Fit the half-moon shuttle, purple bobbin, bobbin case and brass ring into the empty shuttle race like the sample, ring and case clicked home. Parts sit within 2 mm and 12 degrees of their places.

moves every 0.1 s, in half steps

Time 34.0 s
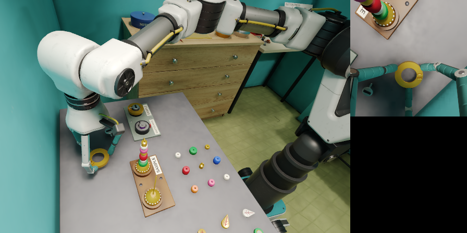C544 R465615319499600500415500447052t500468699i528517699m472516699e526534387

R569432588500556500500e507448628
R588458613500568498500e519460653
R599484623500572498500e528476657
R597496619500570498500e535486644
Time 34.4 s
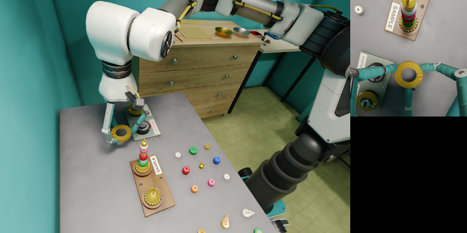C544 R479608337499600500401499483052t500468699i528517699m472516699e528526412

R585508602500558498500
R570516582500544498500
R548524553500528498500
R528524531
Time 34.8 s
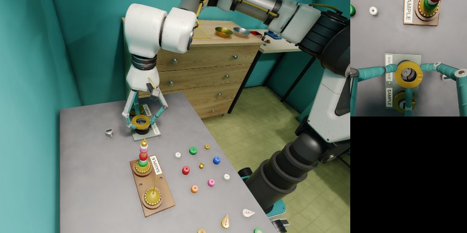C544 R490611351499600500400499508052t500468699i528517699m472516699e534526430

R514518511500504498500m514493496
R505508503
hold
hold
hold
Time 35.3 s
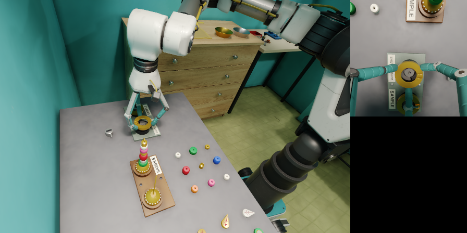C544 R491613352500600500400500509052t500468699i528516699m472517699e535527432

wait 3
R500498498
hold
hold
R502496498
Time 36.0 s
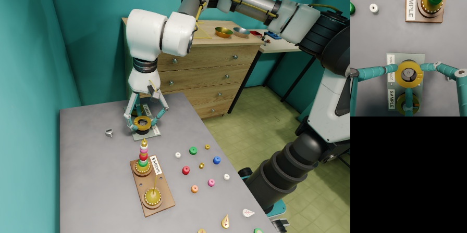C544 R491613352500600500400500509052t500468699i528516699m472517699e534527432

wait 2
R502500498500498500500
R502504498500496500500
R502506498
R502508498
